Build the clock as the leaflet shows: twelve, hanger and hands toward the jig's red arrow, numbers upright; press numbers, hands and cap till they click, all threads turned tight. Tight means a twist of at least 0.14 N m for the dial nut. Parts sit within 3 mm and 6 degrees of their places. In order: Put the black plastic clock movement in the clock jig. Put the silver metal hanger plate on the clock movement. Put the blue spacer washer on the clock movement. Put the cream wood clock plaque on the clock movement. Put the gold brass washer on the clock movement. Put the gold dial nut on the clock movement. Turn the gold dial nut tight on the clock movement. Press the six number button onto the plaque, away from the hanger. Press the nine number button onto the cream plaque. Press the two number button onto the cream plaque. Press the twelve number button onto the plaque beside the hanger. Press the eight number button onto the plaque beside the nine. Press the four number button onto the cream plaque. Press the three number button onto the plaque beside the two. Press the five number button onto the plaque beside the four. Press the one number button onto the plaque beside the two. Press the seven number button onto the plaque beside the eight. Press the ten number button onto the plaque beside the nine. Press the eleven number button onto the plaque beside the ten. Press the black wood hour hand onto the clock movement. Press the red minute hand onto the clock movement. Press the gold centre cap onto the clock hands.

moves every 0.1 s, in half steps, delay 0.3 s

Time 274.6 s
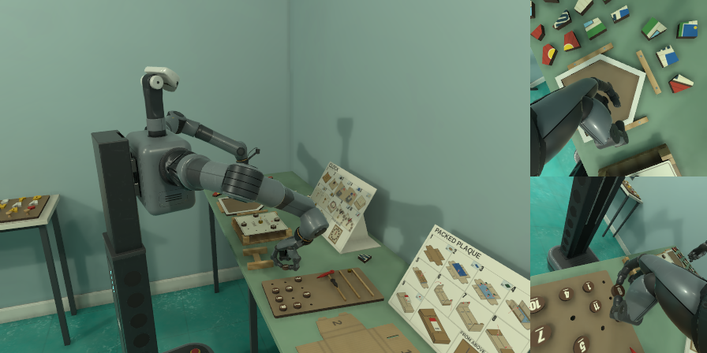C519 R507691561500600500424500565010t517528607i526564609m506544565r487541558e481593495 L475686740541571443528430434015t517475607i526432609m506456574r487460567e387593719

R464498622502498500500
R464500620
R464500620e541550565
R464500620502500502500e541544575
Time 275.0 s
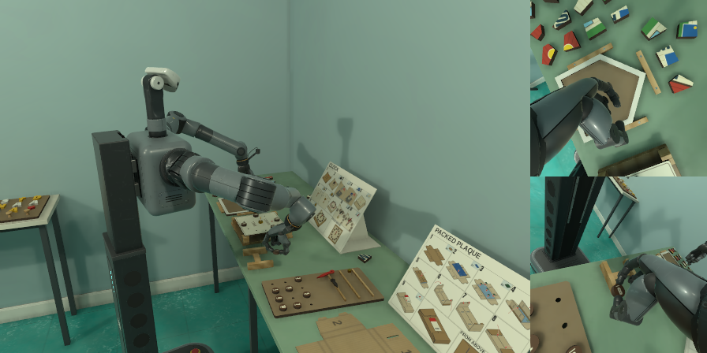C519 R499691588499600500423499564010t517528607i526564609m506545563r487542557e489604503 L475686740541571443528430434015t517475607i526432609m506456574r487460567e387594719

R466498620
R464498620502498500500
R464500620502498500500
R464500620
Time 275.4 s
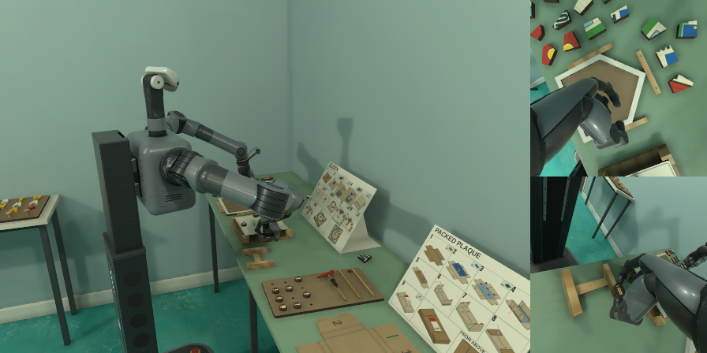C519 R492692614498600500423499563010t517528607i526564609m506545563r487542557e498615519 L475686740541571443528430434015t517475607i526432609m506456574r487460567e387593719

R466500622502500500500
R466500620e505522608
R466500620504498501500e497514611
R466498620
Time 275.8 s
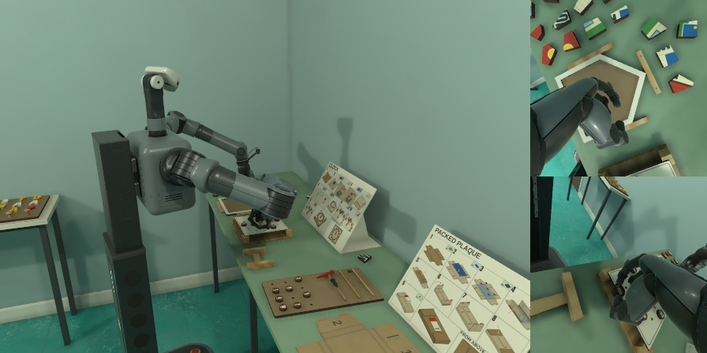C519 R484692641498600500422498562010t517528607i526564609m506545563r487542557e502624542 L475686740541571443528430434015t517475607i526432609m506456574r487460567e387593719

R466500620
R466502616502500500500
R471514599
R480530575502500500500
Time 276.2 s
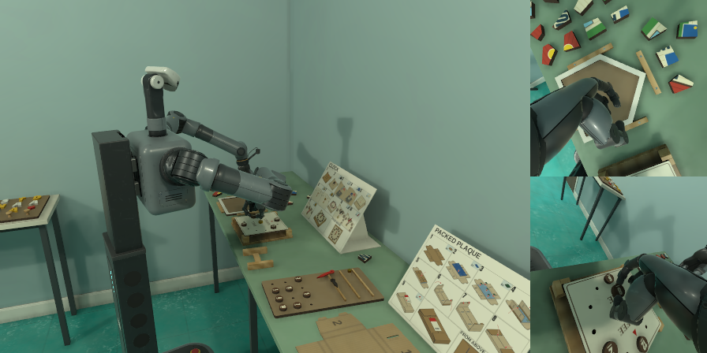C519 R476691667497600501421497561010t517528607i526564609m506545563r487542557e499627567 L475686740541571443528430434015t517475607i526432609m506456574r487460567e387593719

R492540542
R500540514502500500500
R504526499
hold
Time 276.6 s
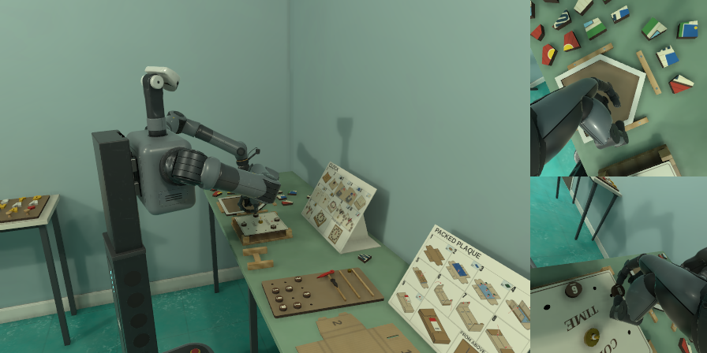C519 R471697684497600501421497561010t517528607i526564609m506545563r487542557e491629585 L475687740541571443528430434015t517475607i526432609m506456574r487460567e387593719

hold
hold
R498506498500496500500t501506498i499493496r500501499
R496510499500494500500t501508498i499491496
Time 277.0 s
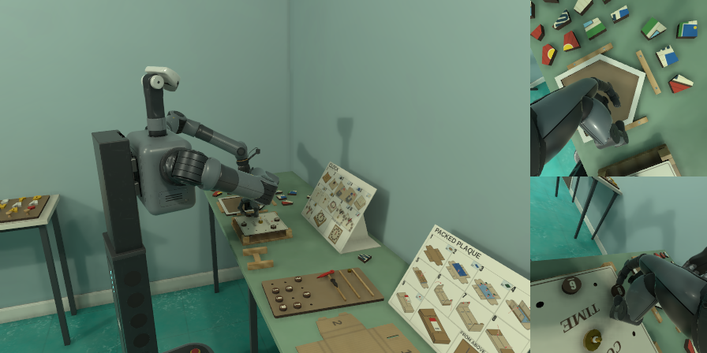C519 R472700684497600501421497561010t517528607i526564609m506545563r487542557e490631586 L475686740541571443528430434015t517475607i526432609m506456574r487460567e387593719

R496510503
R499508504t502509497
R499506504
R499504504
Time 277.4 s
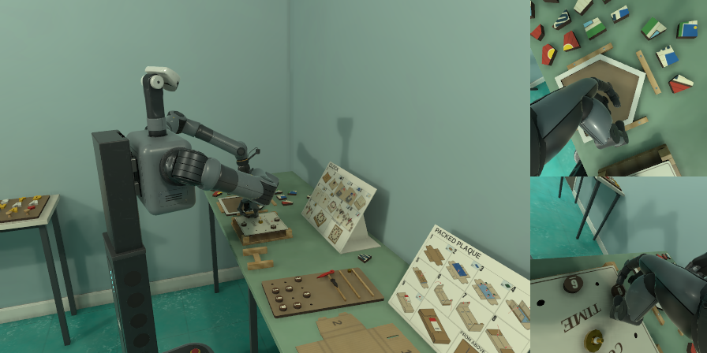C519 R471702684497600501419497559010t516528607i526564609m506545563r486543556e488631587 L475686740541571443528430434015t517475607i526432609m506456574r487460567e387593719

R500502500
R500504498
R500508498
R500510500
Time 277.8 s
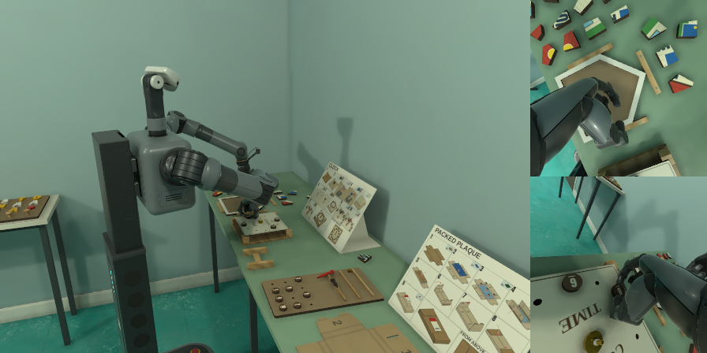C519 R471703685497600501419497559010t517528607i525564609m506545563r486543556e488632587 L475686740541571443528430434015t517475607i526432609m506456574r487460567e387593719

R500512500
R500512500
hold
hold
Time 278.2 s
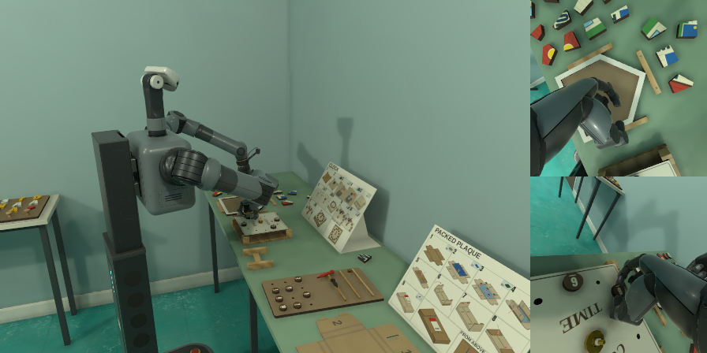C519 R471703685497600502419496559010t517528607i526564609m506545563r486543556e487632588 L475686740541571443528430434015t517475607i526432609m506456574r487460567e387593719

R500506500t501505499i500495498e504496501
R500502500t500500501i500499500
Rt500499500i500501500
R500500500t500498500i500502500
R500494500t500497500i500502500
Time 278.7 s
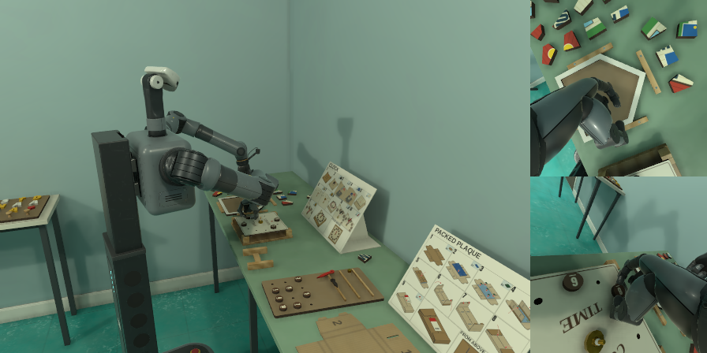C519 R471703685497600501419497559010t517528607i526564609m506545563r486543556e488631588 L475686740541571443528430434015t517475607i526432609m506456574r487460567e387593719

R500484500t500498500
R500466500
R499454494i500501500m500499504r500499504
R505454475500496500500m500500506r500497506
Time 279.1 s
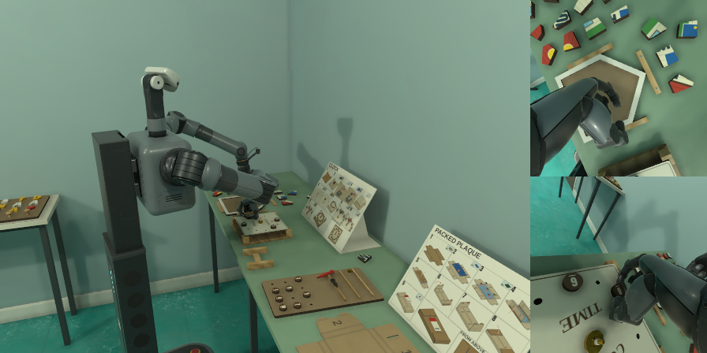C519 R471702685497600501419497559014t517525607i526566609m506545563r486543556e489631587 L475686740541571443528430434015t517475607i526432609m506456574r487460567e387593719

R510462452500494500500i500501500m500501507r500498507
R519480417500490500500m500500506r500499506e540490424
R525494388500486498500m500499505r500500504e541492401
R527500373500484500500m500499504r500500503e533494390
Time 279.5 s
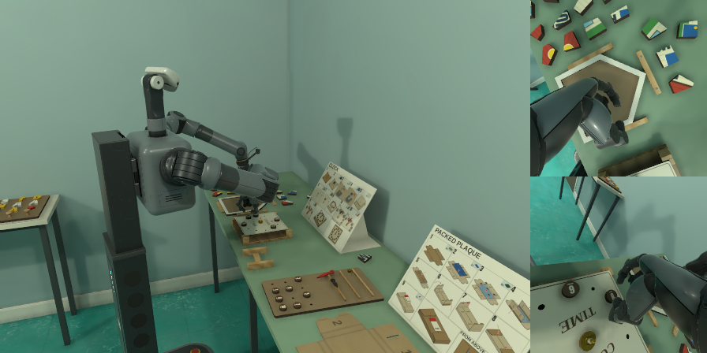C519 R471693682497600501418497557015t517525607i526567609m506544568r487541561e494628581 L475686740541571443528430434015t517475607i526432609m506456574r487460567e387593719

R527502371498484500500e523490392
R527502371498484500500e515486393
R525502371498484500500e508482394
R525502371496484501500e500478397
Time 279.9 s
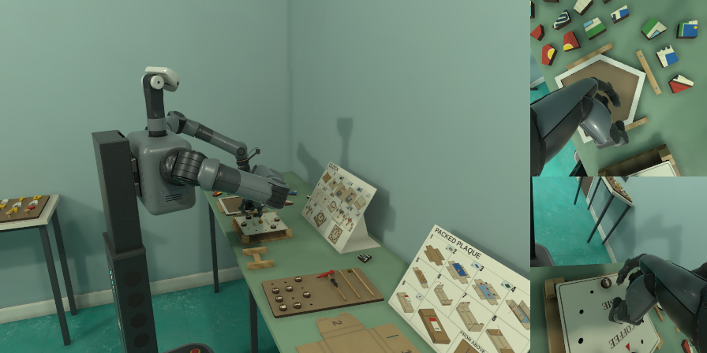C519 R477691657498600502413497549014t517525607i526568609m506544574r487540566e502626558 L475686740541571443528430434015t517475607i526432609m506456574r487460567e387593719

R527502371496484501500e494470400
R527502371498484500500
R527502371498484498500
R527502371498484498500
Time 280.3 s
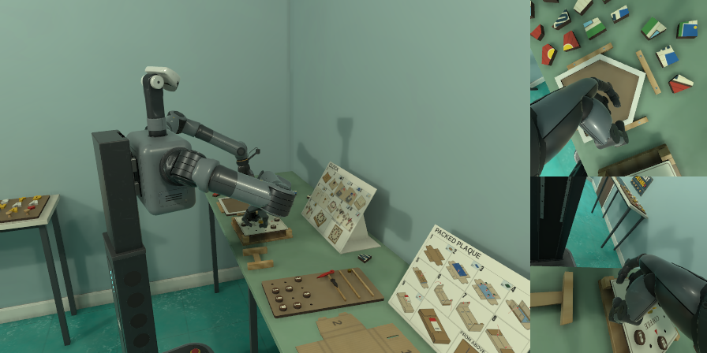C519 R482692630498600501408498539015t517525607i526568609m506544575r487540566e502621535 L475686740541571443528430434015t517475607i526432609m506456574r487460567e387593719

R527502371498484500500
R529502371498484500500
R529502371498484500500e465446434
R527502371498484500500e464440442
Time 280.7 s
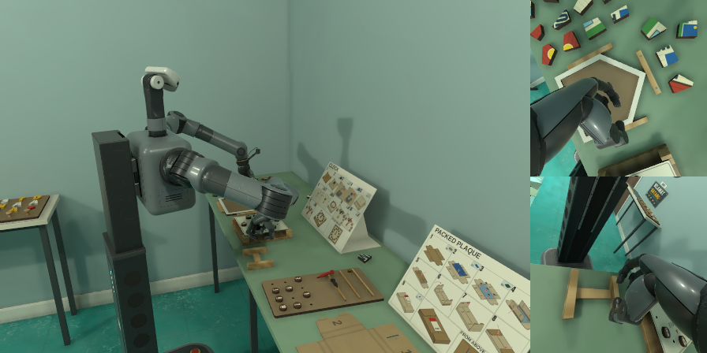C519 R488692602499600501404499528015t517525607i526568609m506544575r487540566e496612514 L475686740541571443528430434015t517475607i526432609m506456574r487460567e387593719

R527502371498484500500
R527500371498484500500
R527502371498484500500
R527508373498482498500
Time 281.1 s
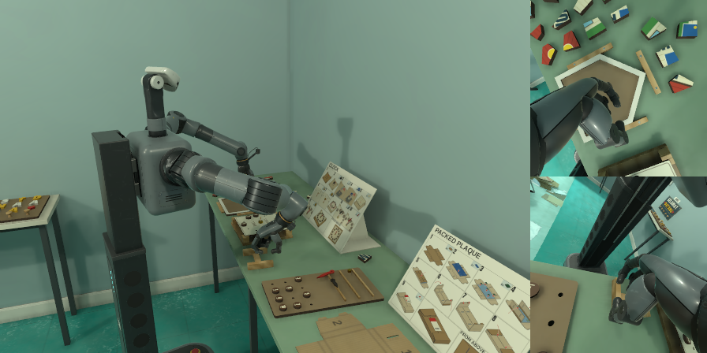C519 R493692574499600501401499517015t517525607i526568609m506544575r487540566e487600501 L475686740541571443528430434015t517475607i526432609m506456574r487460567e387593719

R526518379498482498500
R518542415
R512566452498496500500
R505566481
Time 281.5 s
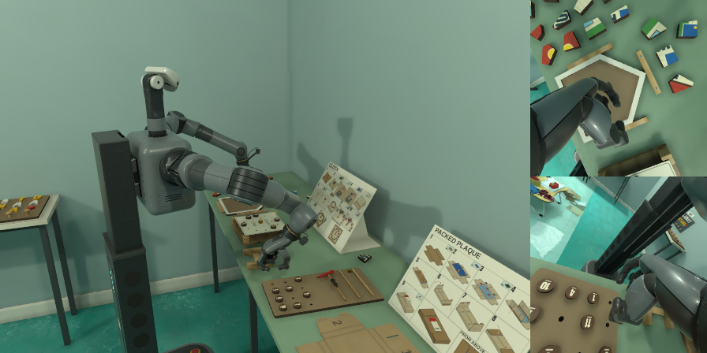C519 R499693546500600501400500504015t517525607i526568609m506544575r487540566e479591494 L475686740541571443528430434015t517475607i526432609m506456574r487460567e387593719

R501550496
R500526500
hold
hold
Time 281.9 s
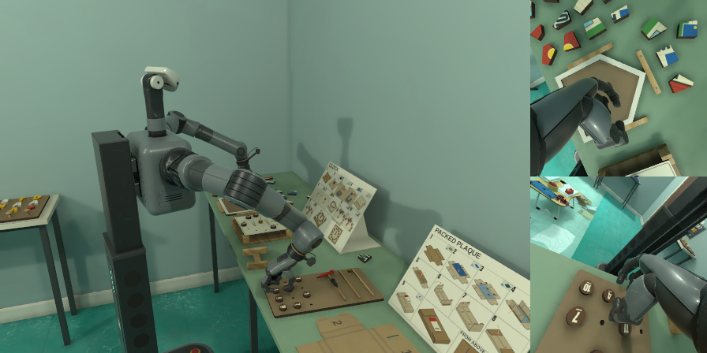C519 R501705537499600500400499501015t517525607i526568609m506544575r487540566e481598495 L476686740541571443528430434015t517475607i526432609m506456574r487460567e387593719

R500500500
hold
R500508500
R500516498
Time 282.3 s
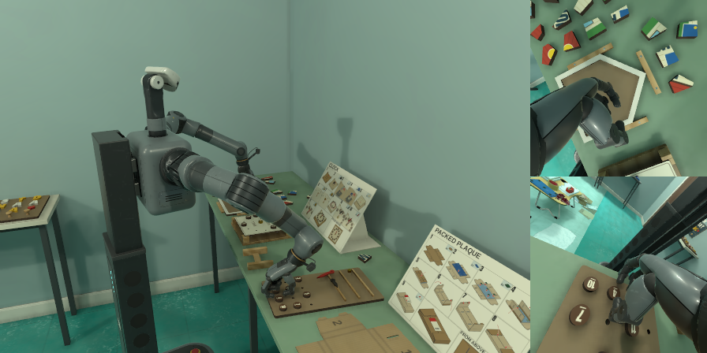C519 R501707537500600500400500501015t517525607i526568609m506544575r487540566e481599495 L475686740541571443528430434015t517475607i526432609m506456574r487460567e387593719

R500518498
R500514500
hold
R500502500
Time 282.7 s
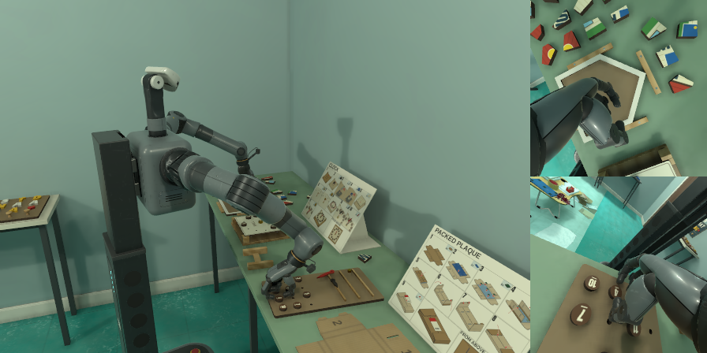C519 R501710537500600500400500501015t517525607i526568609m506544575r487540566e482601496 L475686740541571443528430434015t517475607i526432609m506456574r487460567e387593719

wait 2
Ri500501501
R500500500t501505501i500496501
R498498498
R498496500t500504500i499496500
Rt500499499i500499499
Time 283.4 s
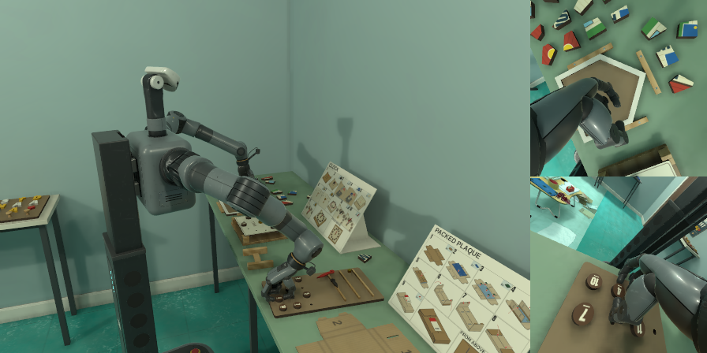C519 R501711537500600500400500501014t517525607i526567608m506544575r487540566e482601496 L475686740541571443528430434015t517475607i526432609m506456574r487460567e387593719

Rt501502498i500497498m500500499r500500499
R500500498t501505498i500495498m500500497r500500497
R500496498t501506498i500495498
R500490500t501506498i500494498m500500497r500500497
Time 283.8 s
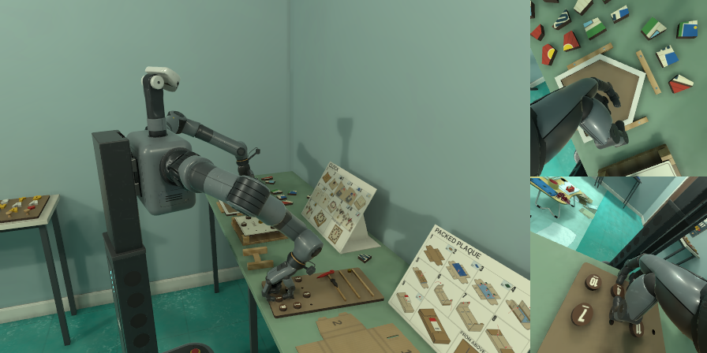C519 R501710537500600500400500501012t517526608i526565609m506544575r487540566e482601496 L475687740541571443528430434015t517475607i526432609m506456574r487460567e387593719

R500478500t501506498m500500497r500500497
R500462500m500500497
R499442508m500500497r500500497
R495422525
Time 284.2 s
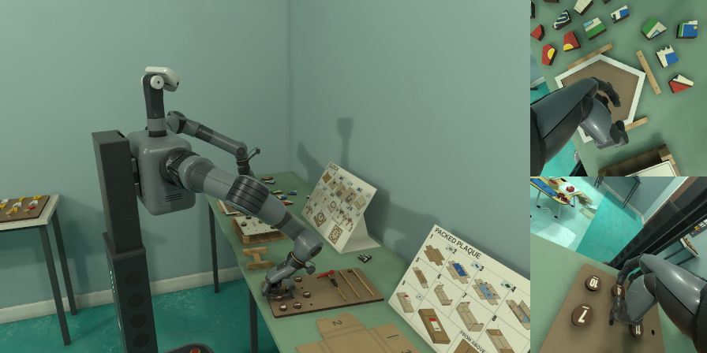C519 R501709537500600500400500501010t517527607i526564609m506544571r487540563e481599495 L475686740541571443528430434015t517475607i526432609m506456574r487460567e387593719

R489428552m500500497r500501497
R484458589
R481486612500498502500e541536533
R480498620m500500497r500501498
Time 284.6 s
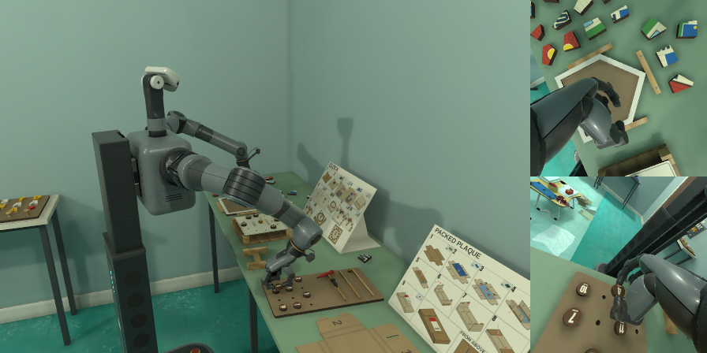C519 R500695540501600500400501501010t517528607i526564609m506544568r487541560e479591494 L475686740541571443528430434015t517475607i526432609m506456574r487460567e387593719

R480500620500498502500
R480500620
R480498618
R478498618502498502500
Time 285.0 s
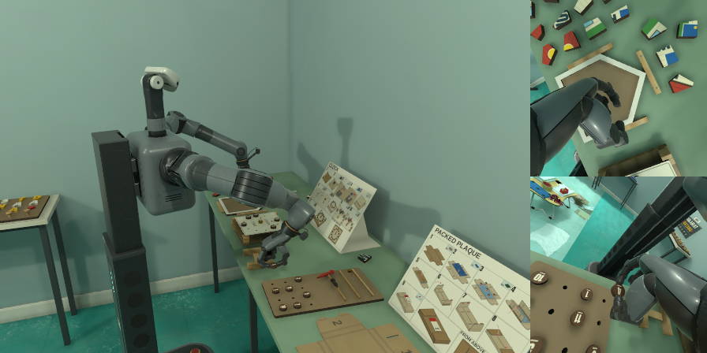C519 R496692564500600500400500500010t517528607i526564609m506544564r487542557e488601502 L475687740541571443528430434015t517475607i526432609m506456574r487460567e387593719

R478500618
R480500620e535544590
R480500618500500500500e530536597
R478500618500498500500e522534600
